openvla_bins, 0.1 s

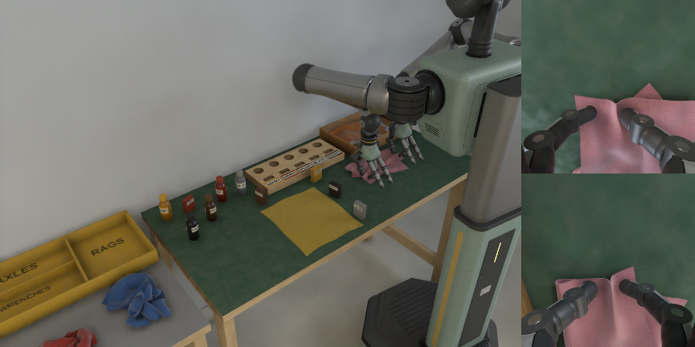R 573 -91 1942, 5 82 57, 59 43 -68, 21, tips 0 -20 145, 23 102 129, 0 19 147, -23 102 130. L 416 2 1824, 6 83 56, -59 -42 69, 23, tips 0 21 145, 23 -101 130, 0 -19 147, -23 -103 129. Base. Camera 1083, -6 -82 -57

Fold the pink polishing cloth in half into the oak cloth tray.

128 129 128 128 128 128 43 128 128 128 128 128 128 128 128 128 128 128 128 128 129 129 128 128 128 47 128 128 128 128 129 129 128 128 128 128 128 128 128 128 128
